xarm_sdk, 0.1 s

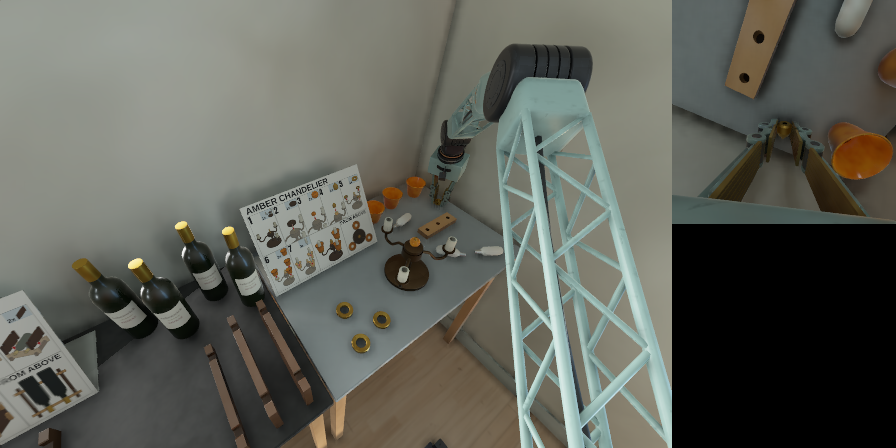R 1084 73 29, 19 -7 -98, 35 94 0, 25. Base. Camera 59 233 780, 69 20 -69, 28 -96 0
arm.set_servo_cartesian([1084.2, 73.4, 28.6, -180.0, 12.0, 159.6])
arm.set_gripper_position(122)
base.move(0.0, 0.0, 0.0)

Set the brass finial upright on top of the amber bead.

arm.set_servo_cartesian([1084.2, 73.4, 35.6, -180.0, 12.1, 159.6])
arm.set_gripper_position(107)
